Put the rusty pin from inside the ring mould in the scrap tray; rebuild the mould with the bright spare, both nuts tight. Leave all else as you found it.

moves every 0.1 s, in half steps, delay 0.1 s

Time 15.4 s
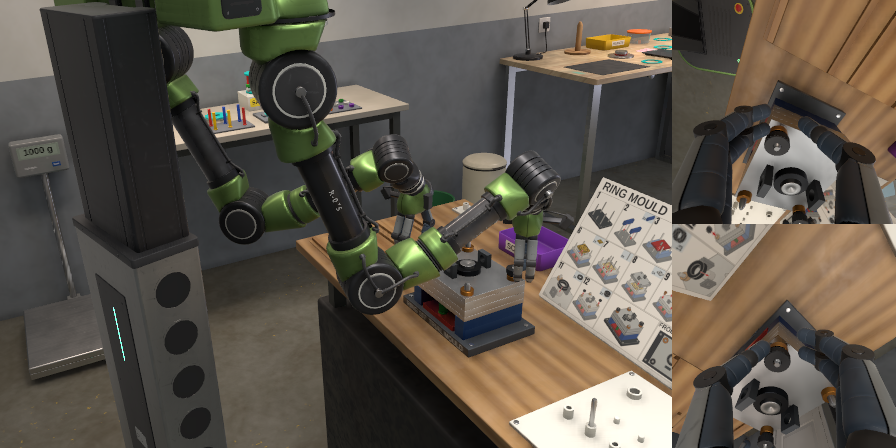C524 R580661542501600500475501403038t500467647i512523647m488523647e500644504 L535663575499600500570501572031t500523645i512478647m488472647e444638574

R443500563t500510498 L570494394
R547500554t500504499 L509494407t500501500m500515497
R628502505i500501500 L429500490i500509498m500505499
R638500454 L388500572i500503499m500501500
R557494435i500487497m500499500 L422498608i500501500
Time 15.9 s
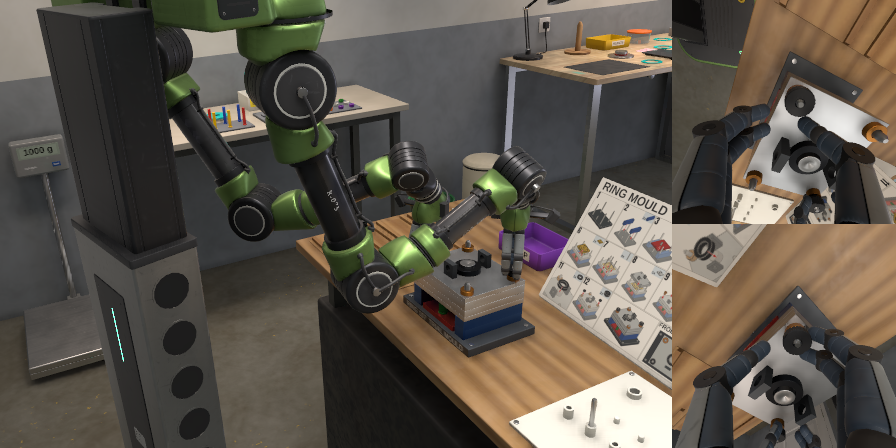C524 R583662548499600499475499403037t500476645i512530648m488532648e502643506 L538662562501600500570499571032t500527646i512477646m488478646e448635569

R449494447i500495499m500492499 L481502593t500490498
R366494497i500498500m500498500 L569496508
R358494544 L610496426t500498500
R439502561 L576496388
R551502551 L513496405m500515498
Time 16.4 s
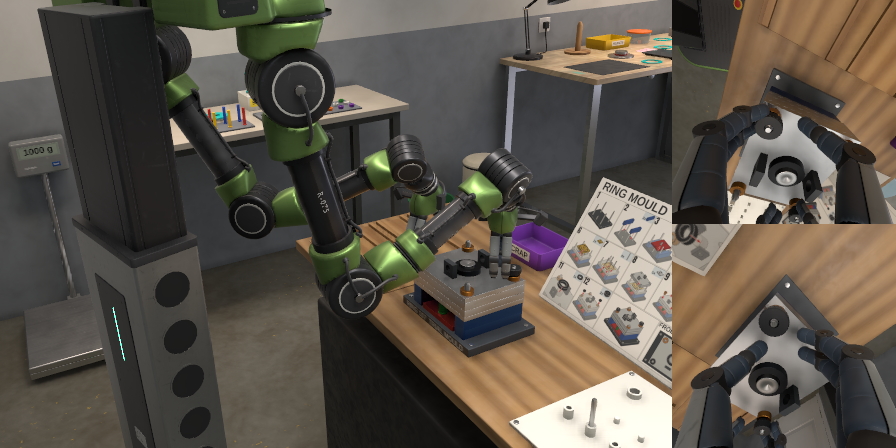C524 R570661548501600500476500403030t500475646i512523647m488523646e494645504 L542661566500600500570500571035t500524645i512470648m488473647e451633570

R632504505 L431502490i500509498m500506499
R640500454 L386502572i500503499m500502499
R557494435i500487497 L420498609i500501500
R447492447i500496499m500492499 L479502595m500499500
R364492497m500497500 L567494508
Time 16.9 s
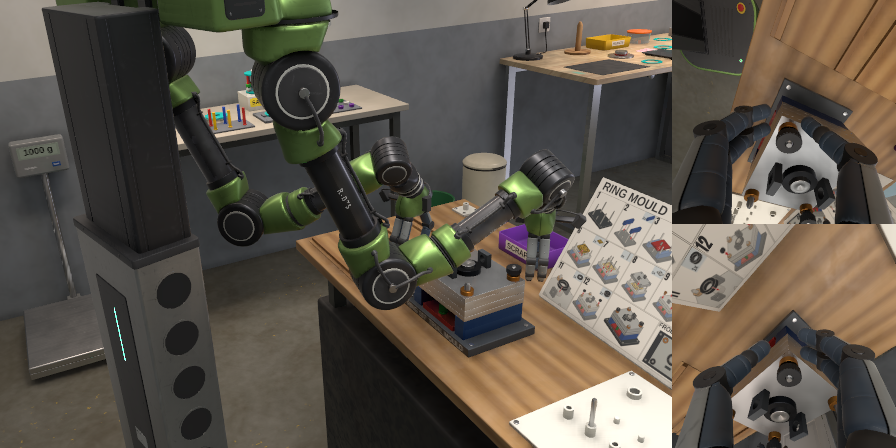C524 R587662542500600500476500403030t500476645i512522646m488524647e506642505 L532662575500600500570500572030t500525646i512477647m488478646e440640574

R358494544m500499500 L610496426t500499500
R439502561 L576496388
R551502551 L513496405m500514498
R632504505 L431502490i500508498m500505499
R640500454 L386502572i500502499
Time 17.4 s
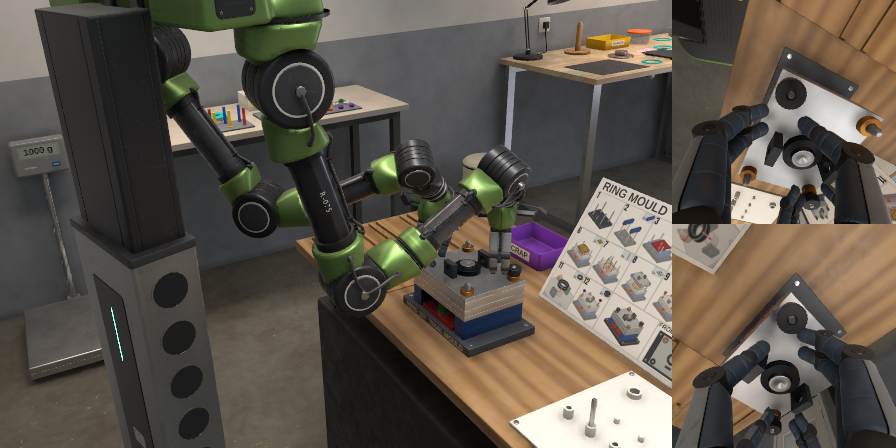C524 R580662549499600499475499403036t500476645i512534649m488524647e503643507 L540661561500600501570500571030t500524646i512477647m488477647e448635568

R557494435i500488498 L420498611
R449494447m500492498 L479502595t500490498
R376494495i500499500m500498499 L561494511
R376496539 L596496433m500499500
R447502551 L563496406
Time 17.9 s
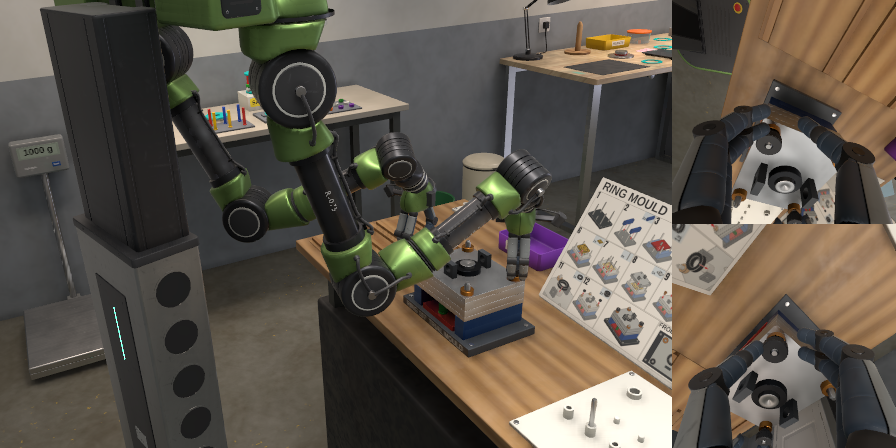C524 R575661545501600500476500403033t500473646i512523647m488523646e497644504 L538662572499600500570501571035t500524645i512477646m488466648e447636573

R532500538 L514498429m500513498
R563502511 L479500485i500507499m500505499
R541500488 L470500530m500502500
R511496483i500493498 L474498539i500501500
Ri500494498m500499500
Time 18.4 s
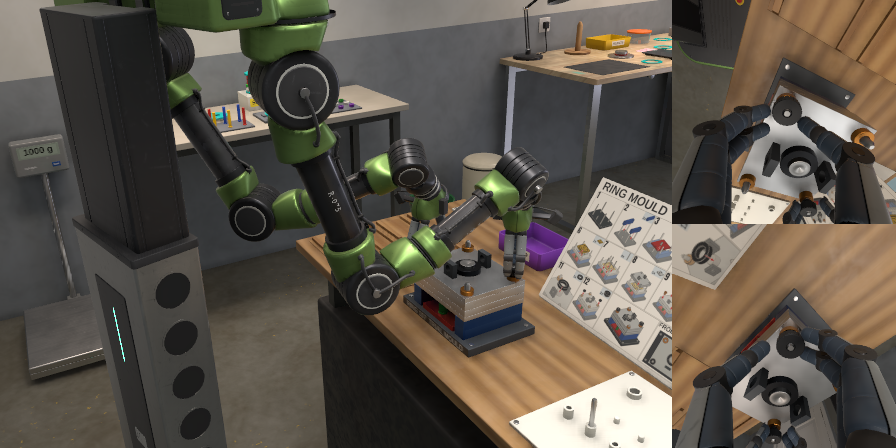C524 R581662547500600500476500403031t500476645i512524647m488524646e502643505 L539661567500600500570500572029t500524645i512477647m488477646e447636571

Ri500498499
R498498496i500499500
hold
L498498500
R497498510 L501498488
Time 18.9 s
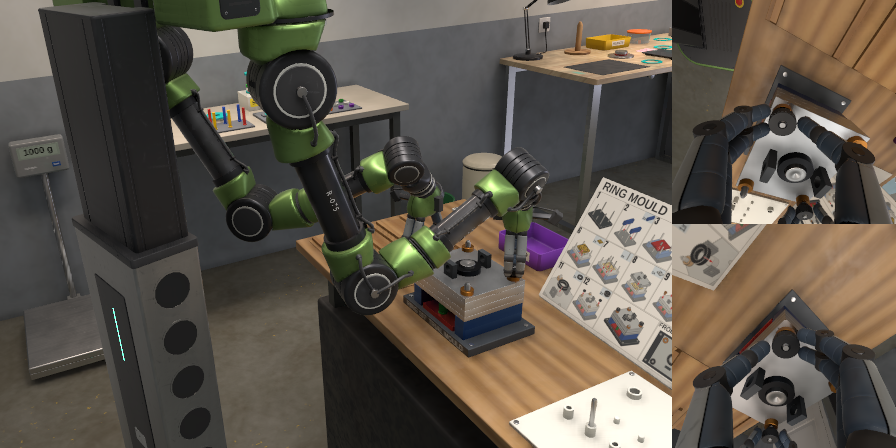C524 R580661546500600500476500403030t500476645i512523646m488523646e502643505 L538661568500600500570500572029t500524645i512477647m488477647e446636571

R495498524 L508498466
R519498515 L488498473
R561498485 L445498517
R556498459 L433498566t500499500
R495496446m500492499 L463502590t500493499
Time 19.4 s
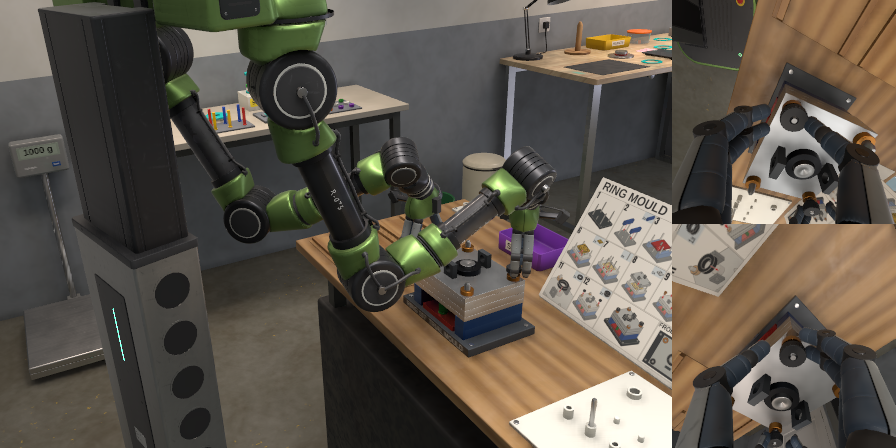C524 R588661545500600500476500403031t500476645i512523647m488526647e508641506 L533661569500600500570500572034t500529646i512477647m488477647e442639572

R414496473 L531498546t500494499
R363496524m500499500 L596498463t500498500
R397500558 L595496405
R496500564t500507499 L546494387t500501500m500513498
R598502531t500502500 L471496444i500511498m500509498
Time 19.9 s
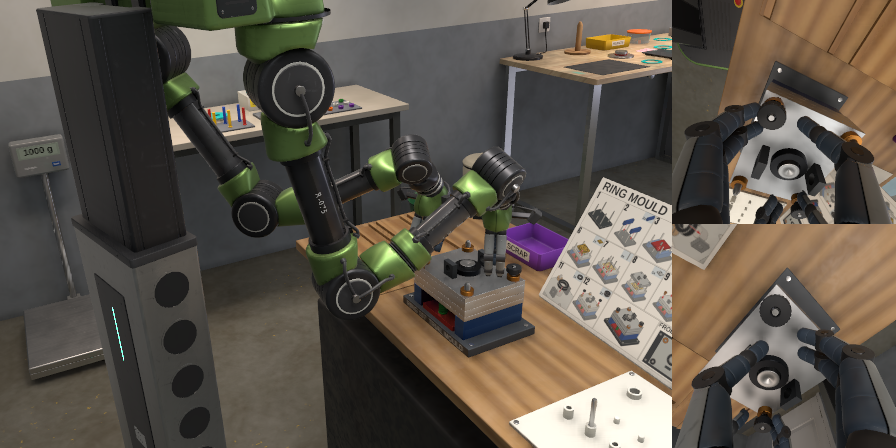C524 R571661549501600500476500403030t500476646i512523647m488522647e496645505 L543661563500600500570500571032t500524646i512473647m488475647e452633569

R649502478 L398502534m500503500
R607496440 L395500596i500501500
R504492436502498498500i500492498m500490498 L448500613t500497499m500499500
R400494469i500498500 L527498555t500490498
R349492522m500499500 L600496462t500497500
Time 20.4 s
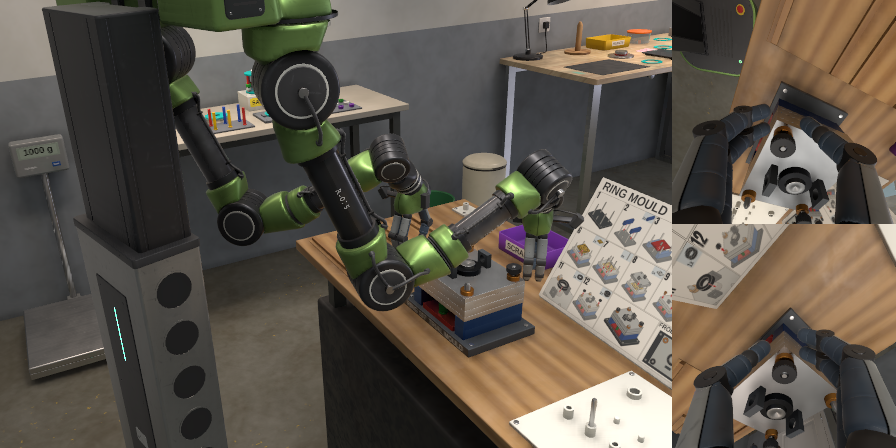C524 R584661542500600500476500403030t500475646i512523646m488523647e504643504 L533661576500600500570500572030t500525645i512477647m488477647e441639574

R395496558 L599496400t500499500
R495500562 L550494385m500512499
R598502531 L473498441i500510499m500510499
R649502478 L400504536i500505499m500503500
R605496442i500491498 L395500598i500502500
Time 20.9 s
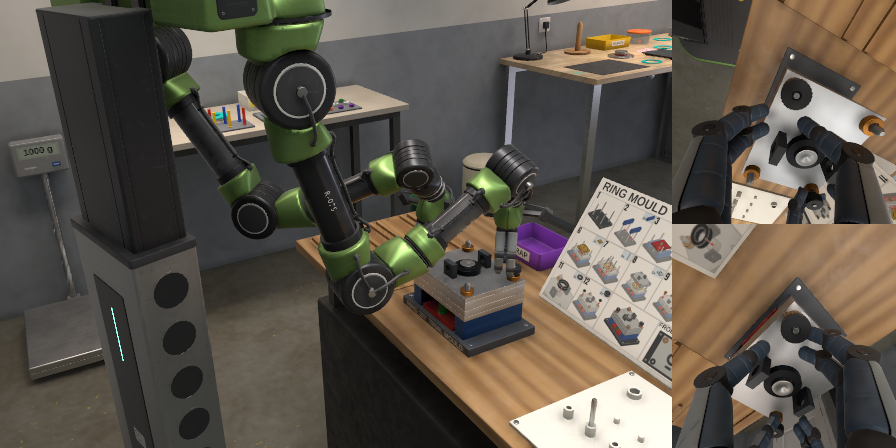C524 R584662548498600500476499403038t500476646i512530648m488533648e506642507 L538661562501600500570499571031t500526646i512477647m488478647e446636569

R502492436i500492498m500490498 L448500613
R400494469i500498499 L525498555t500491498
R349494522 L598494463t500498500
R395498556 L599494402
R497502562 L550494385m500511498
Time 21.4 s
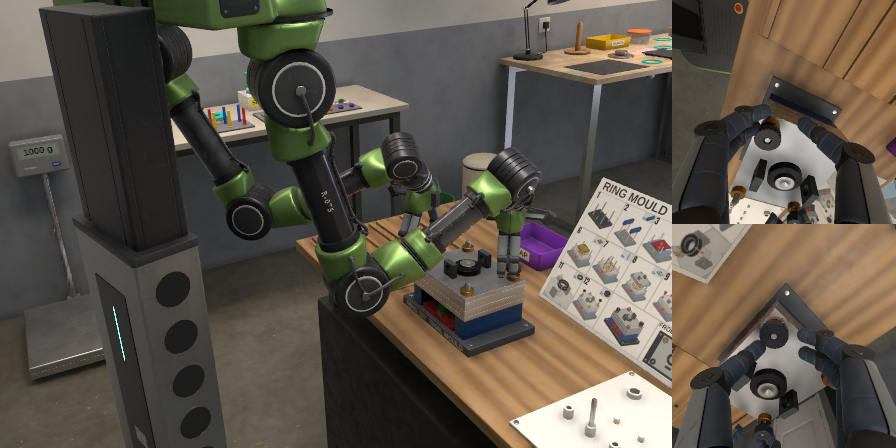C524 R571660547500600500476500403031t500475646i512523646m488523647e495645504 L541661569499600500570501571038t500524646i512468649m488470648e450634571

R600502531 L473500443i500509498m500509498
R649502478 L402504533m500503500
R605494442i500491499 L401500592
R502492436i500492499 L454498607m500499500
R402494467i500497500 L527498551t500492498
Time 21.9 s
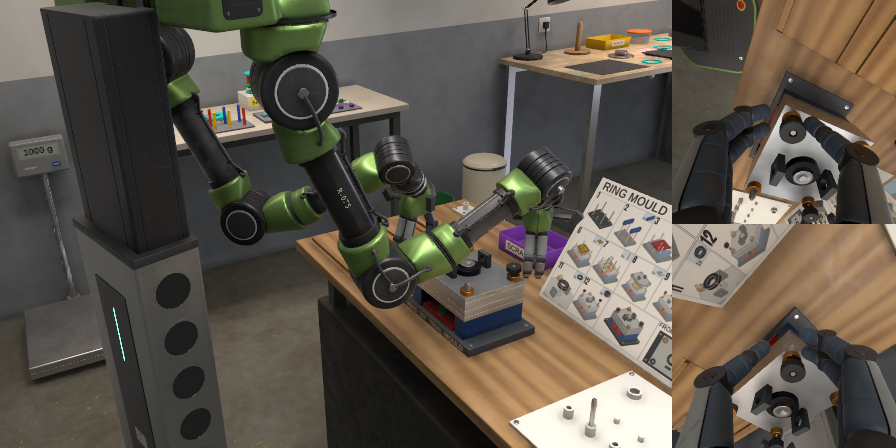C524 R589661543499600500476500403031t500476646i512524647m488524647e509641505 L532661573500600500570500572032t500526646i512477647m488478647e440639574

R353494520i500499500 L592496469
R399498558 L589496411t500499500
R495502562t500507498 L538496398m500512498
R590502533t500502499 L469500448i500510498m500508499
R635500481 L405504529m500503500
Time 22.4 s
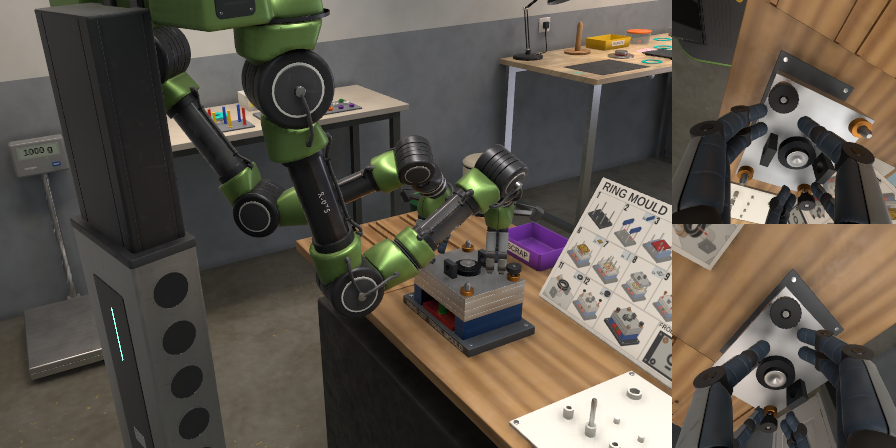C524 R577661550499600500476499403034t500476645i512532648m488523646e501643506 L541661561500600501570500572030t500524646i512476647m488476646e450634568

R595496445 L407500585i500501500
R502494436i500492498 L456502603
R410496467i500498499 L529500551t500492498
R365494519 L593496471t500498499
R405498555 L587496413
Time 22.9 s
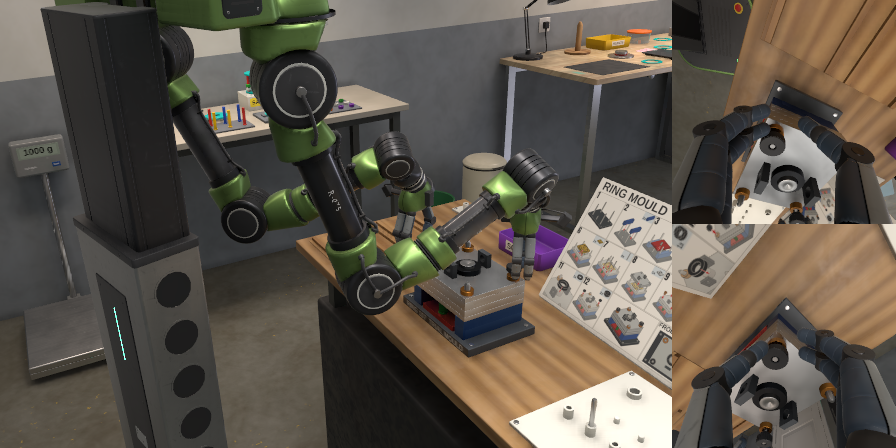C524 R577660544500600500476500403035t500470646i512523646m488523647e499644504 L537661573499600500570501572035t500524645i512477647m488466648e446637573

R497502562 L538496398m500512498
R588502533 L469498448i500510498m500508498
R631502481 L405502529m500502499
R591496445i500490499 L407500587
R499496438 L456502603
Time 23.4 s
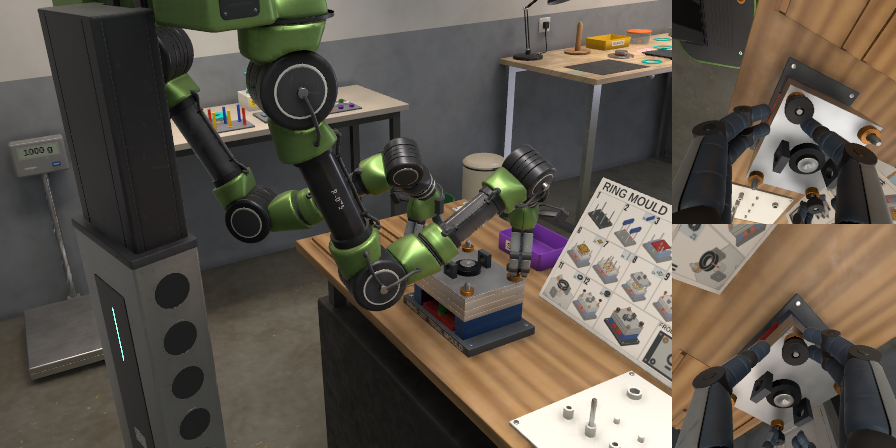C524 R587661546499600500476500403035t500476645i512527647m488530648e506642507 L536660565501600501570499571038t500533647i512477646m488478646e446636570

R414496467 L525500553t500492499
R379494517 L581496472t500498500
R420498546 L576496424
R499502546t500507499 L534496418m500510499
R549502525t500502500i500501500 L492500458m500508499
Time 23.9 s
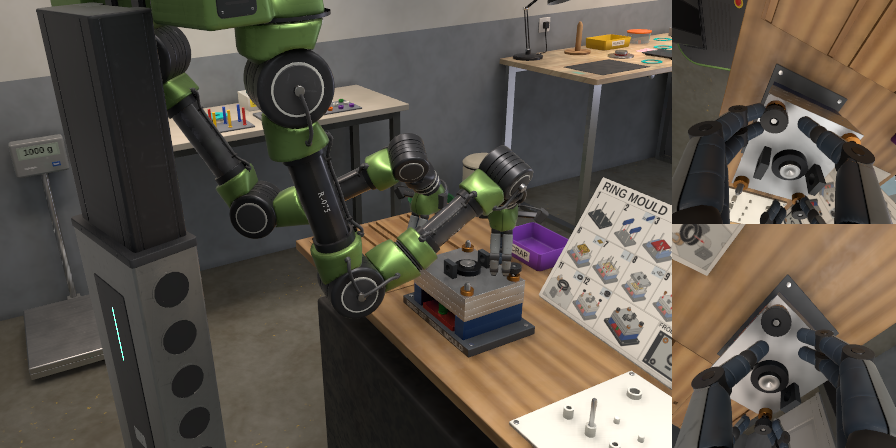C524 R573660547500600500476500403030t500475645i512522646m488523647e497644504 L541660567500600500570500571034t500524646i512472647m488473647e449635571

R548500499 L472502510m500503500
R521496485t500499500i500496499 L474498535i500501500m500501500
Ri500494499 L480496531m500499500
R496496492 Lm500499500
Ri500499500
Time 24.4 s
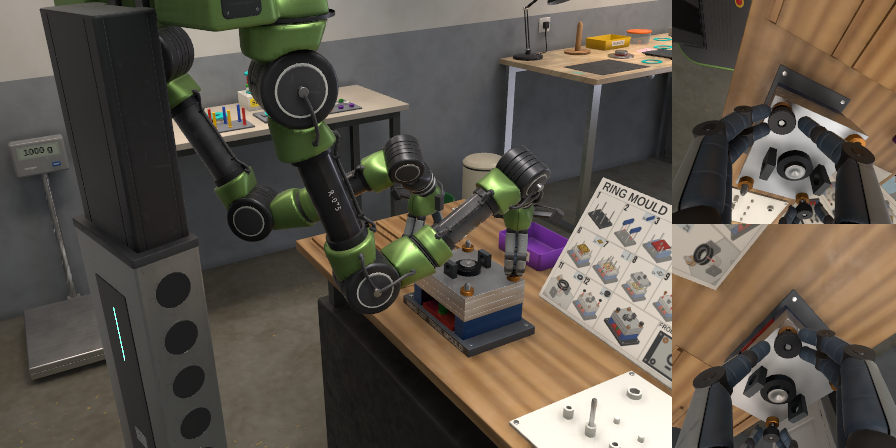C524 R580660546500600500476500403030t500476645i512523646m488523647e503643505 L537661568500600500570500572030t500524646i512477646m488477646e446636571

hold
hold
hold
hold
R494496502
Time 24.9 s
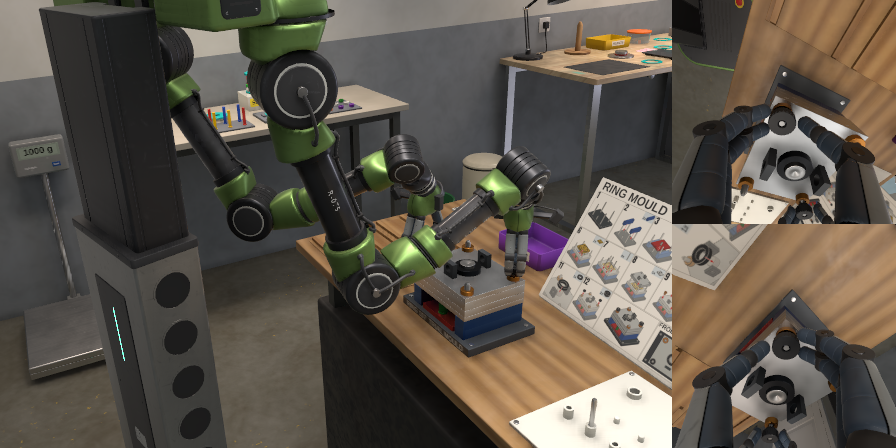C524 R581661546500600500476500403030t500476645i512523646m488523647e503643505 L538661568500600500570500572030t500524646i512477646m488477646e446636571

hold
hold
hold
Rt500504500i500496500m500496500 Lt500495500i500504500m500504500
Rt500505500m500495500 Lm500505500
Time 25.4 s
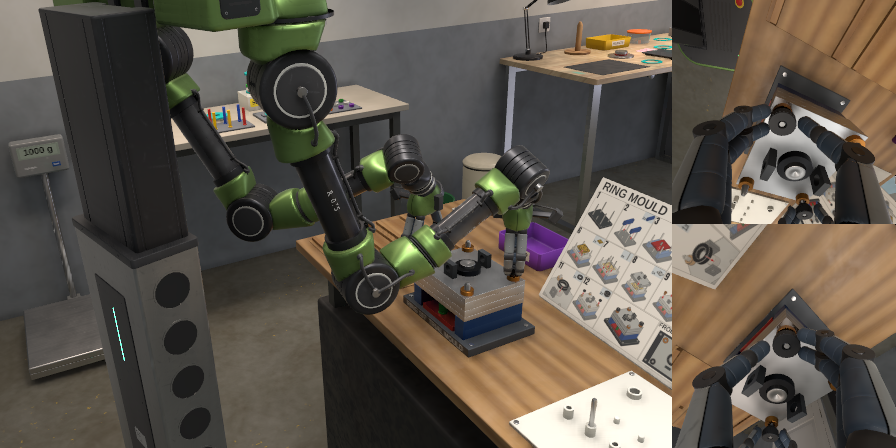C524 R580660546500600500476500403029t500476645i512523646m488522646e502643505 L538661568500600500570500572029t500524646i512478646m488477646e446636571

Ri500495500 Lt500495500i500505500
Rt500505500i500501500m500495500 Lt500499500i500505500m500499500
Rt500501500i500499500m500499500 Lt500495498i500503499m500503499
Rt500507497i500493498m500494498 Lt500487495i500507497m500509497
Rt500514494i500487496m500489496 Lt500485494i500509496m500512496
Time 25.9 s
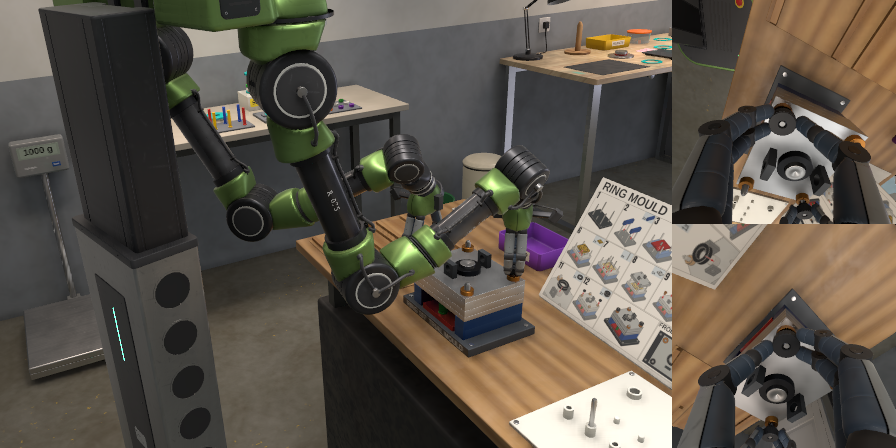C524 R580660546500600500476500403023t500480646i512522647m488520647e502643505 L538661568500600500570500572023t500520646i512481647m488479647e446636571

Rt500513495i500488496
Ri500488496m500489496 Li500510497
Lt500488496
hold
hold
R498496500 L496496500
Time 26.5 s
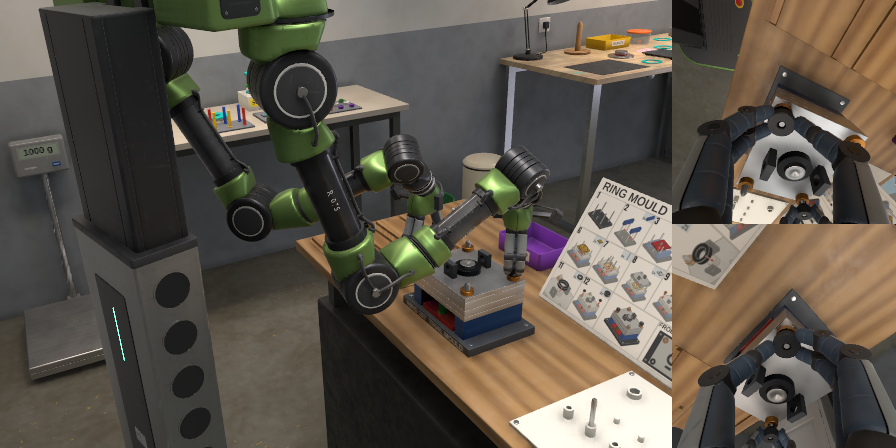C524 R580661546500600500476500403020t500482644i512520647m488519646e502643505 L538661568500600500570500572021t500518645i512481646m488480646e446636571

R498494500
R498492500 L498494500
R496492500 L498494500
R496492500 L498492500
R496490500 L496490500
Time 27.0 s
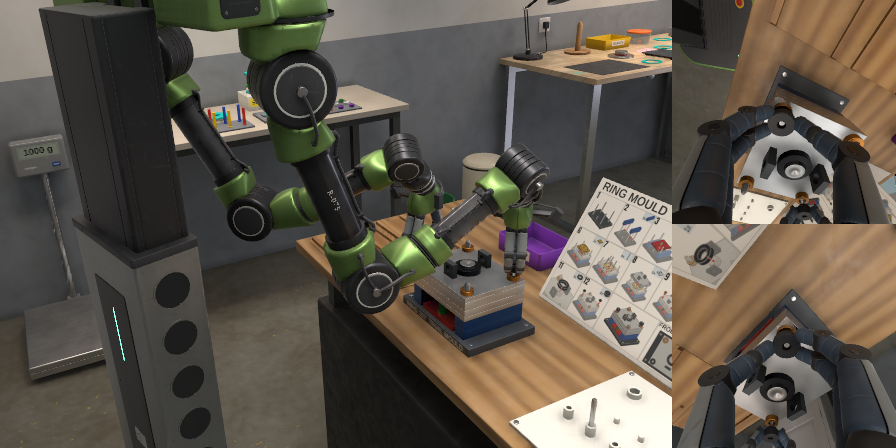C524 R580660546500600500476500403020t500482644i512520647m488519646e503643506 L538660568500600500570500572021t500519645i512481646m488480646e447636571

R498480500 L496480500
R498466498 L496468502
R500456492500502500500 L492458508500496500500
R503458480 L485460521500488500500
R509476451500508500500 L470480546500472500500
